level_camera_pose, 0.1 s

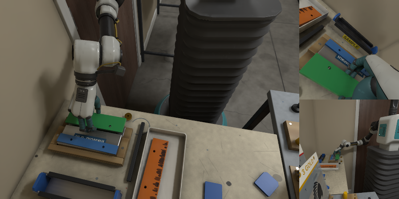R -195 555 304, -2 100 2, -21 1 -98, 48, tips 15 15 124, 24 77 125, 6 78 125, -10 43 56, -22 42 51. Base. Camera 610, -2 82 57, 100 2 0
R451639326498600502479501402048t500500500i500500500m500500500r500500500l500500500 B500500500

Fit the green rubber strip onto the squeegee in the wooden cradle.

R451639326498600501479501402033t502522496i499486498m500492497
